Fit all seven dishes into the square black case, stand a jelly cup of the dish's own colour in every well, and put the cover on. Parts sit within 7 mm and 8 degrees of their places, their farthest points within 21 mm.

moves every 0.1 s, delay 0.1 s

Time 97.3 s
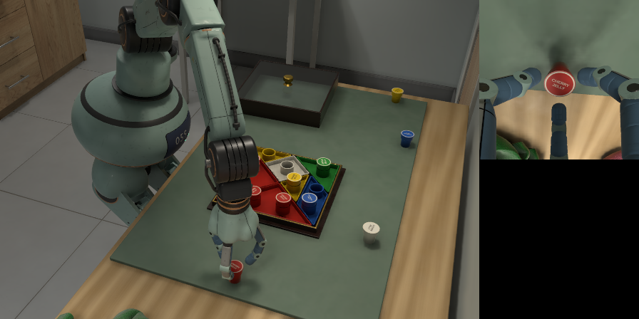C536 R502702438500600501570500429037t500474647i524514647m477513647e478593507

R500509500t500506500i496498500m505497500
R500505500t500506500i496498500m505497500
Rt500506500i496498500m505497500
Rt500501500i496497500m501500500
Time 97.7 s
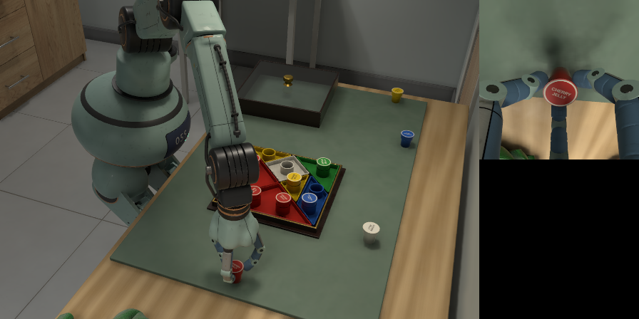C536 R502704438500600501570500429029t500479647i521512647m480511647e479594507

Rt500504498i496498498m505497497
Rt500507496i492495496m509495495
Rt500506497i494497497m507496496
R500499500t500505498m506496498
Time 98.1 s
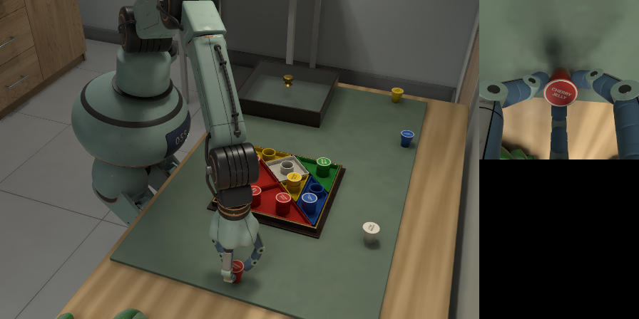C536 R502704438500600501570500429028t500480646i520511647m481511646e479594507

R500494501
R500488505m506496498
R501482517
R502478532
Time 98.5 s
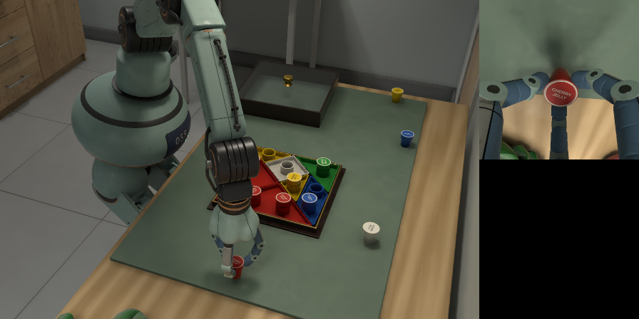C536 R502698443500600500570500429028t500480646i520512647m481511647e478589510

R503479545
R502484554
R503487558
R503489560t500506498i493496497m508495497
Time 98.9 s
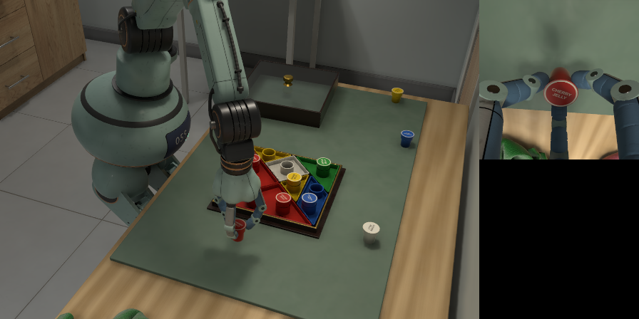C536 R503692463500600500570499429028t500480646i520512647m481511647e478573525

R504491559m508495496
R504492561i492495496m509494496
R503494561t500507497
R503498558
